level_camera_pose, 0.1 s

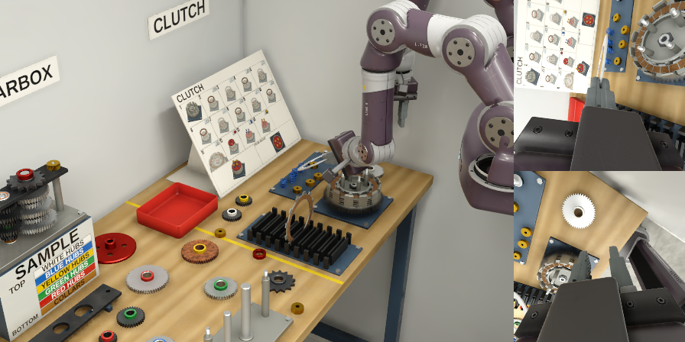R 368 842 1734, 1 100 0, 99 -1 13, 30. L 178 835 1524, -35 52 78, 45 82 -36, 2. Base. Camera 1019, 0 50 87, 100 0 0
R592710684501600500599499513030 L545709631465552578545582464002 B500500500

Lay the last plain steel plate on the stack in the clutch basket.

L553712633459539583532591472000
